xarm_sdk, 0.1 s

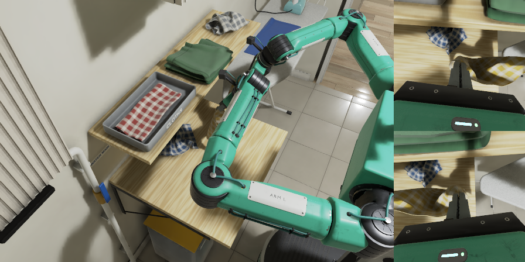R 612 -220 268, 54 7 -84, 13 -99 0, 2. L 614 -33 269, 54 -7 -84, -14 -99 -1, 2. Base. Camera 285 716 1110, 32 -55 -77, -87 -50 -1
right.set_servo_cartesian([612.1, -220.3, 268.3, -180.0, -33.2, 7.7])
right.set_gripper_position(18)
left.set_servo_cartesian([613.5, -32.7, 268.8, -179.6, -32.9, -8.0])
left.set_gripper_position(16)
base.move(0.0, 0.0, 0.0)

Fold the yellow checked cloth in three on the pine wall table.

right.set_servo_cartesian([612.2, -220.5, 268.1, -180.0, -33.2, 7.8])
right.set_gripper_position(2)
left.set_servo_cartesian([613.5, -32.7, 268.4, -179.6, -32.9, -8.0])
left.set_gripper_position(0)
